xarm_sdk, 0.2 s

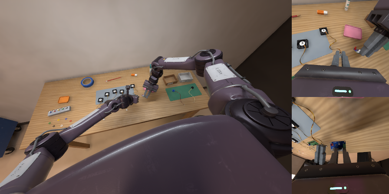R 488 -196 91, -25 53 -81, -64 -72 -27, 14. L 528 -123 79, 48 -51 -71, -64 -76 11, 8. Camera 119 -29 756, 47 -21 -86, -41 -91 0
right.set_servo_cartesian([487.7, -196.0, 91.1, -161.5, 31.1, -32.1])
right.set_gripper_position(108)
left.set_servo_cartesian([528.2, -123.2, 78.9, 170.9, -43.7, -33.8])
left.set_gripper_position(59)

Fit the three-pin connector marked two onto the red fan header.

right.set_servo_cartesian([495.1, -195.8, 91.6, -153.6, 29.8, -21.6])
right.set_gripper_position(3)
left.set_servo_cartesian([535.5, -128.2, 102.3, 164.2, -47.0, -35.0])
left.set_gripper_position(0)
